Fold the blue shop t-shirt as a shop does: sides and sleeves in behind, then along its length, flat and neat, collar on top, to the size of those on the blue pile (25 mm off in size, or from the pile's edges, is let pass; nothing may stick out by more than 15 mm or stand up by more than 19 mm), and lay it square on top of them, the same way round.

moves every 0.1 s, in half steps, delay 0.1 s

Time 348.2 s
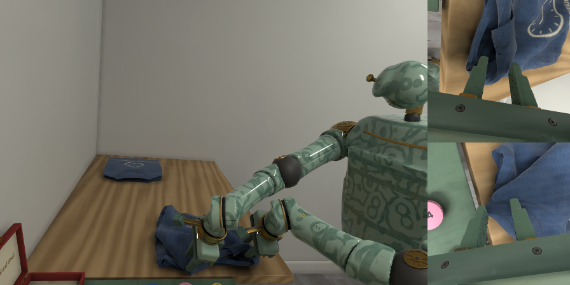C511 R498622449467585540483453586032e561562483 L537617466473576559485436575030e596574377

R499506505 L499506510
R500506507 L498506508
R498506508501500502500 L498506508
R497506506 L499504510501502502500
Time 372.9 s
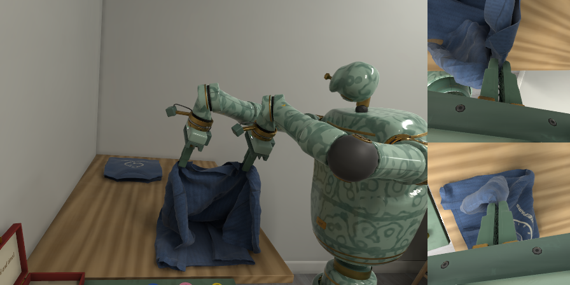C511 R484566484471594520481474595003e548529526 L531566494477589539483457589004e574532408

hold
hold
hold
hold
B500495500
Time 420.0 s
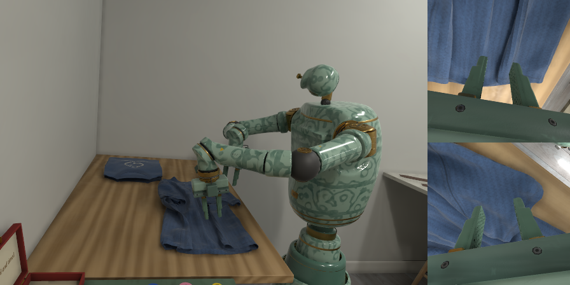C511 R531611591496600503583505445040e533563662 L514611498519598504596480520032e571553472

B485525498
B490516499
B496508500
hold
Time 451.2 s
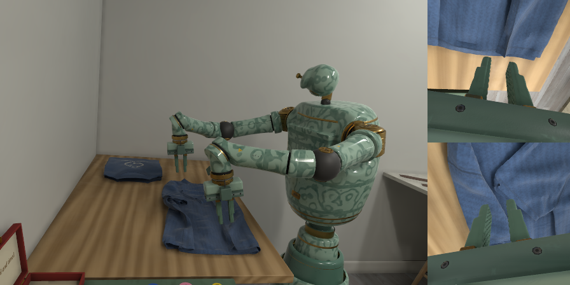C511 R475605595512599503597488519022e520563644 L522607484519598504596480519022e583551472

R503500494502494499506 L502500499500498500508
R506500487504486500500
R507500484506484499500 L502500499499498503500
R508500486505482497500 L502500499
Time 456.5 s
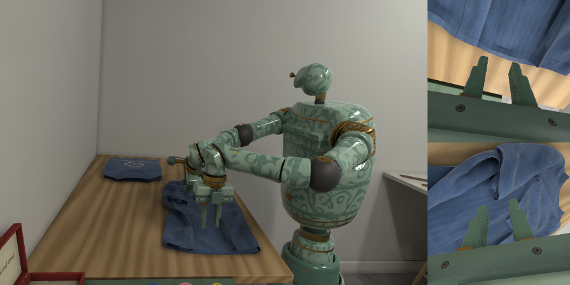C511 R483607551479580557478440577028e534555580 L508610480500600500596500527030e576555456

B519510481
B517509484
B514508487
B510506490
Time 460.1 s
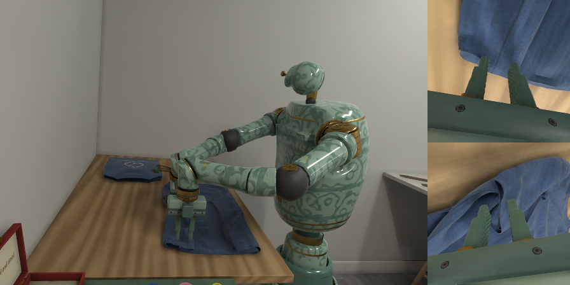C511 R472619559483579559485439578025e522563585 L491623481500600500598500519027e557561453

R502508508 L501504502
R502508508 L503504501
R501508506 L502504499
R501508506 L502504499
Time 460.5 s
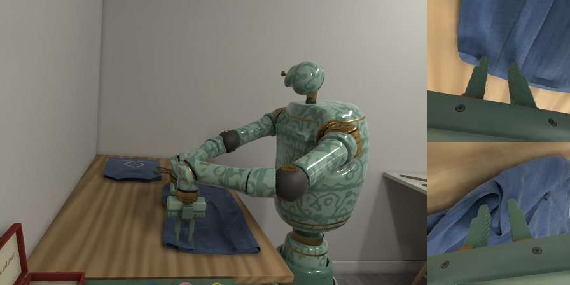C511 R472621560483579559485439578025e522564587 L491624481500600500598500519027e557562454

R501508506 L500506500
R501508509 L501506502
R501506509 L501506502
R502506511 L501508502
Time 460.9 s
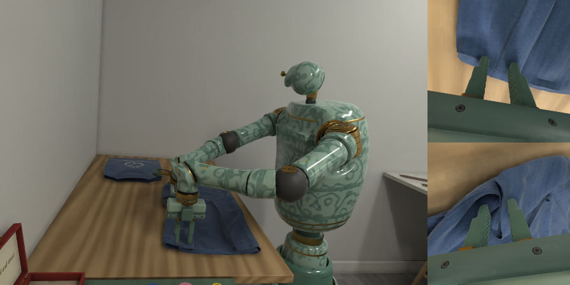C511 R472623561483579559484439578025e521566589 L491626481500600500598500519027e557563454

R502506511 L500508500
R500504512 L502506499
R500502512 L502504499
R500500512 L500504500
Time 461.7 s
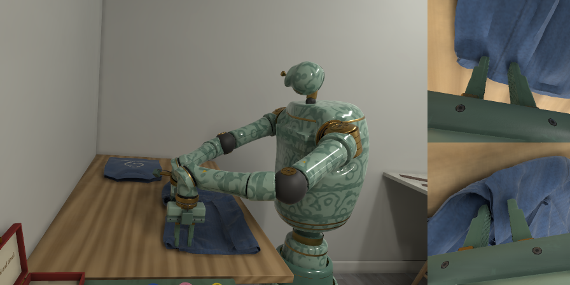C511 R472625566483579558485439578025e519568595 L491628481500600500598500519027e557564454

L500500500
R501498502
hold
hold
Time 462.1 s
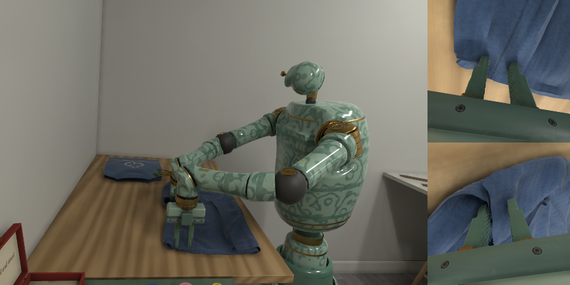C511 R472625567483579559485439578025e519568595 L491629481500600500598500519027e557564455

R501500502 L503500501
R500498504498500501496 L503502501501500502495
R501498506
R504498507500500500496 L500500500500500500490
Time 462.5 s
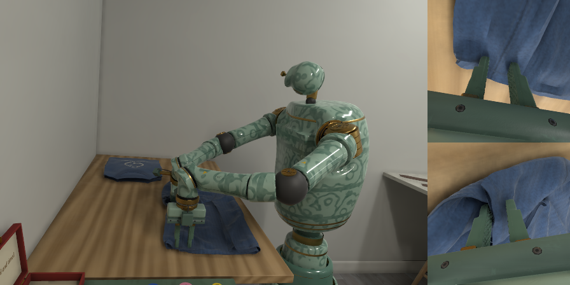C511 R472625567483580558485440578021e518568596 L491629481500600500598500519022e558564454

R504498507
R503498505
hold
hold
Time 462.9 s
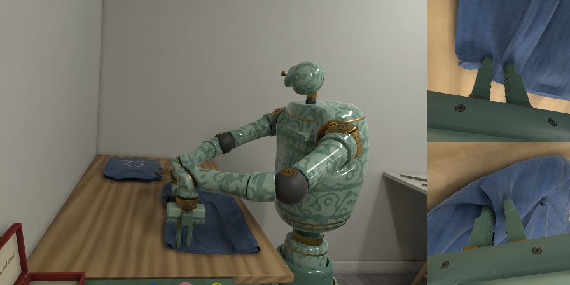C511 R472624568483580558485440578017e517569599 L491629481500600500598500519017e558565454

R500498500500500500496 L500500500500500500497
hold
L503500501500500500497
hold
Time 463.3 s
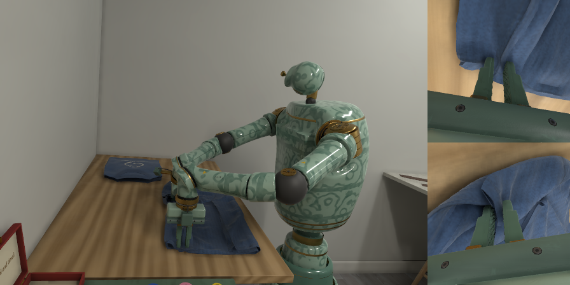C511 R472624569483580558485440578013e517569599 L491629481500600500598500519012e557565454

L502500499
R501500502500500500497 L500500500500500500497
R501500502500500500497
R503500501500500500497
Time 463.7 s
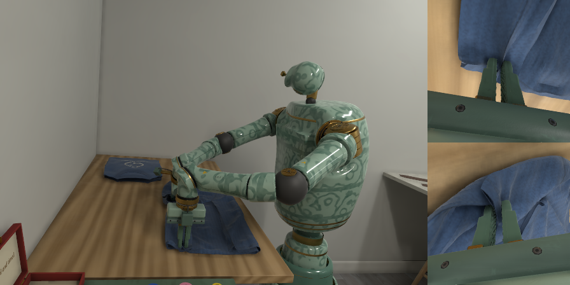C511 R472624569483580558485440578010e517569599 L491629481500600500598500519008e558565454

R502498499
R500498500500500500504
R500498500500500500497 L500500500500500500497
R500500500500500500497
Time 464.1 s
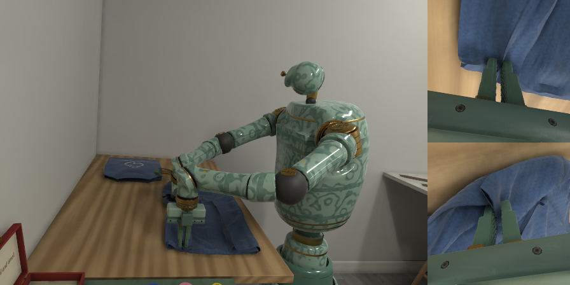C511 R472624569483580558485440578009e517569599 L491629481500600500598500519003e558565454

L503500501500500500505
hold
L500500500
L500500500500500500495
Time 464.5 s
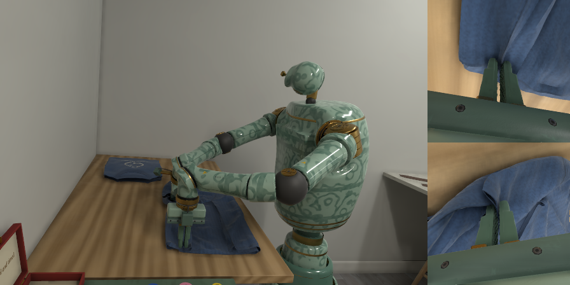C511 R472624569483580558485440578005e518569599 L491629481500600500598500519006e558565454

hold
hold
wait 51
R501496502 L500498500
R501482502493500500500 L500488500
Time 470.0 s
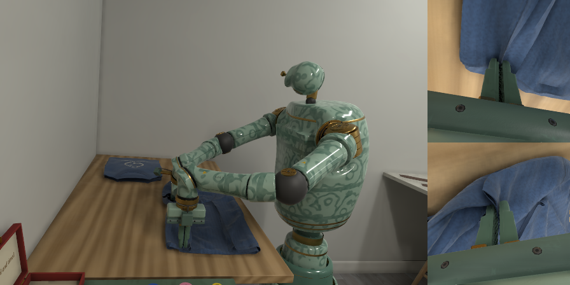C511 R472624569483580558485440578005e518569599 L491629481500600500598500519003e557565454

R497466502486500496500 L499476498
R492456507482502497500 L496466498
R488452512479502496500 L494464497
R486456515482500497500e477466548 L491466496
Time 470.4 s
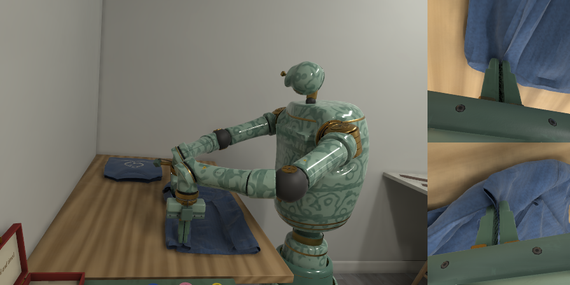C511 R471617569485586550484448584005e514566605 L490624480500600500598500519003e557563454

R486464515485500497500e479464540 L492472498
R492478509492500498500e488478523 L495484499
Re497492506
hold
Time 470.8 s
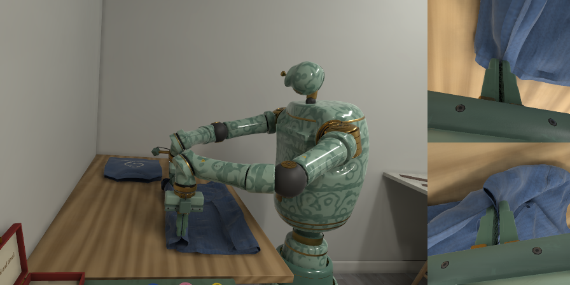C511 R469611572486590541483457588005e510560613 L489620480500600500598500519003e556560454

hold
L501498502498500501500
hold
hold
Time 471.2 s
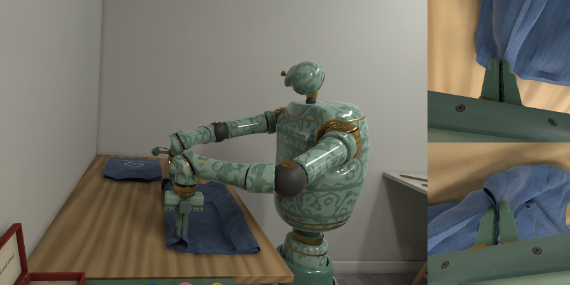C511 R468611572486590542483456588005e510560613 L488620480500600500598500520003e556560454

hold
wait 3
R497494502496508500500 L500498500
R494490506489514502500 L497494499
R492486509485520502500 L495492499
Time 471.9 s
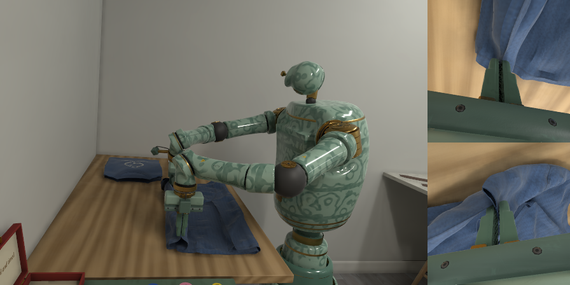C511 R468610572488591540486458590005e510560613 L488619480500600500598500520003e556560454

R490484510484524500500 L493492500
R487482510482526501500 L492490498
R486482513480528502500 L492490498
R486482513480530502500 L492490498
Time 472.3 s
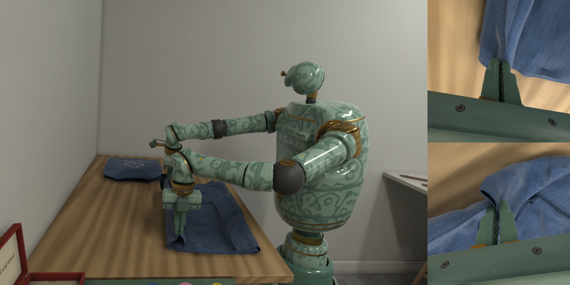C511 R466608574493595532501468595005e509558618 L487618480500600500598500520003e555559455

R485482514480530502500 L492490498
R483482515480532502500 L491490496
R483482515479532503500 L492490498
R483482515479530503500 L492490498
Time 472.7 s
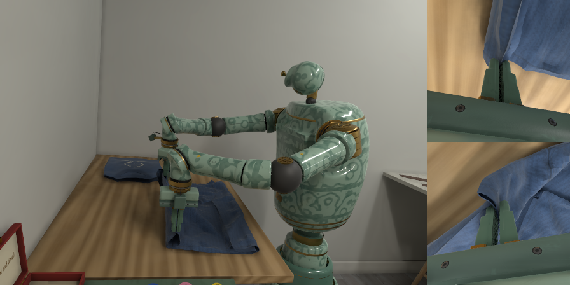C511 R462604577498599516526485595005e508556624 L484616479500600500598500520003e553558456

R483482515480528502500 L492490498
R484486512482528501500 L492490498
R484488512485526502500 L494492497
R485488511488522503500 L495494496
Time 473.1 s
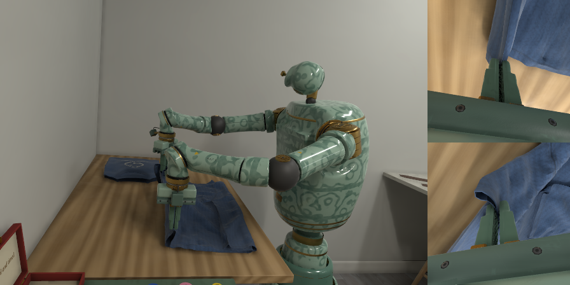C511 R458600579499600502545499589005e508555631 L482614479500600500598500520003e552557457

R490490510489518502500 L497494495
R495494507494510501500
hold
hold
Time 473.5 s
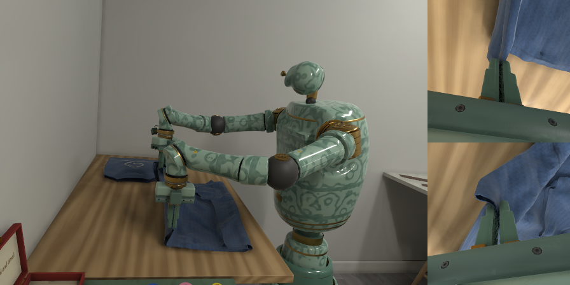C511 R456599580498600495554506584005e508555634 L482613479500600500598500520003e551556458

hold
hold
R495506491501498502500 L493500492498500504500
R491514480499498503500 L484500488497500506500
R489522469496498505500 L475502485496500509500
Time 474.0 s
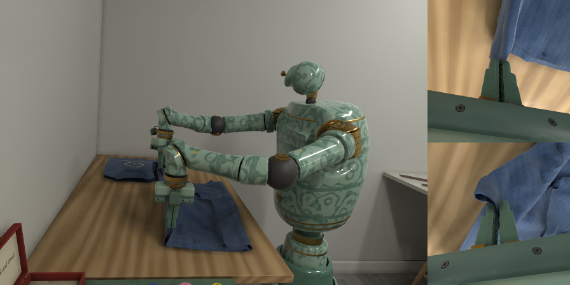C511 R456600579497600494554506584005e508556633 L480613478498600500598502520003e551556458

R487524466494496506500 L470502485497500511500
R484528465494496506500 L468502484495498512500
R482534464494496506500 L467504482496500514500
R481540467494494506500 L465510483497500515500
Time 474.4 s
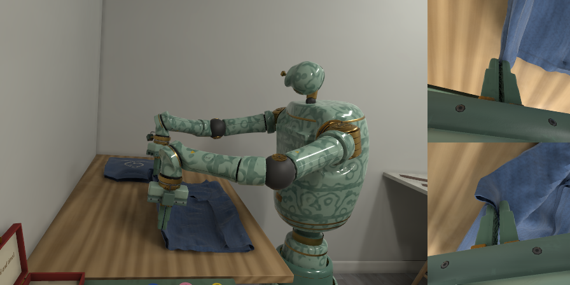C511 R452605571494599490552512585005e508558627 L474613475490599497597510520003e550557460

R479542473494494506500 L466512485497500515500
R476546479492494507500 L467514487496500514500
R477548484492494507500 L468518489496500514500
R479546487492496507500 L472522491496500514500
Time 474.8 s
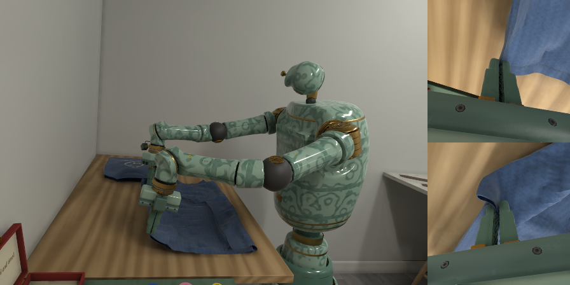C511 R447615566491598484548518586005e510561620 L466616471481598496596520520003e549559462

R481544490494496506500 L474522492496500514500
R483538494495496503500 L480518493497500511500
R485530495495496503500 L484514496498500508500
R492516498 L491508496499500505500
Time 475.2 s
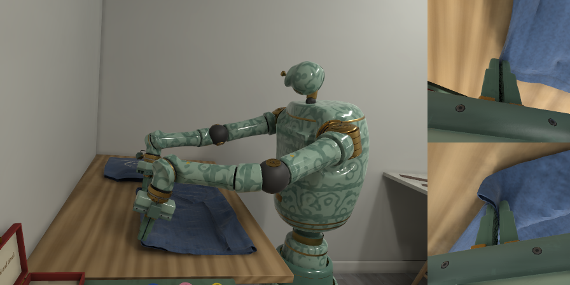C511 R443623565490597480545522586005e511563613 L461621470473596494594527519003e548562464

R498504501499500503500
R500498500
hold
hold
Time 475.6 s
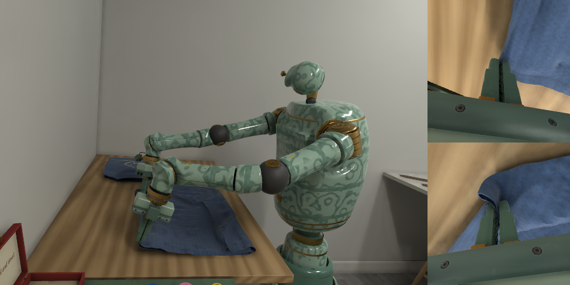C511 R442625564488597479544524586005e511563611 L460622469471595493594530519003e548562465

hold
R500500500500500500508
hold
R502498499
hold
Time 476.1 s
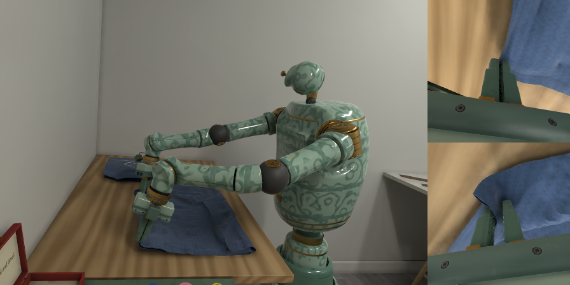C511 R442625564489597479544524586013e512563610 L460622469471596493594530519003e548562465

R501498502500500500511 L501498502
R501494502
R503488501
R503476505
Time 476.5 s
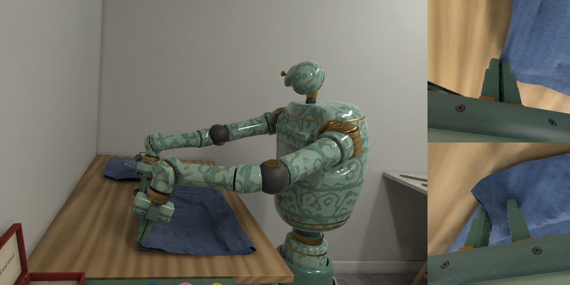C511 R442625564489597479544524586024e511563611 L460622469471596493594530519003e548562465

R502464508
R496462505500504500500
R491466501500506500500
R486464496500508500500
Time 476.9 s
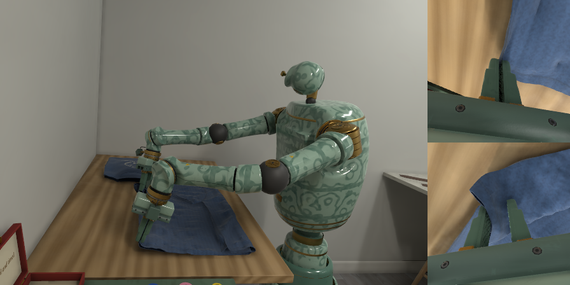C511 R442619565488597479545524586024e510562615 L460622469471596493594530519003e548562465

R483460498498510501500
R483462498498510501500
R486468499500508500500
R491480501
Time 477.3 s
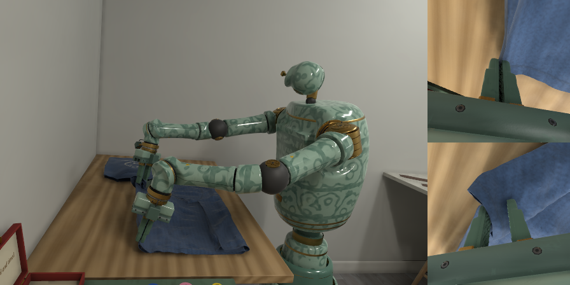C511 R439611565487597479551525582024e510556611 L460622469471596493594530519003e548562465

R498492501500502500500
hold
hold
R500500500
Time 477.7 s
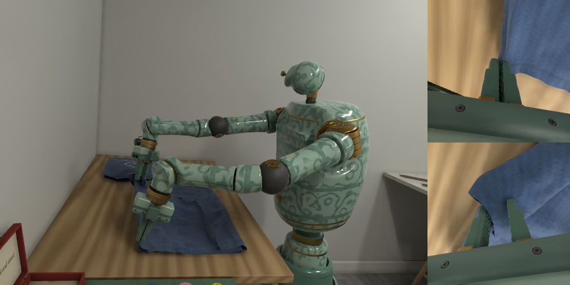C511 R437609565487597479553525581024e510553609 L460622469471596493594530519003e548562465

hold
hold
hold
hold
R503498501
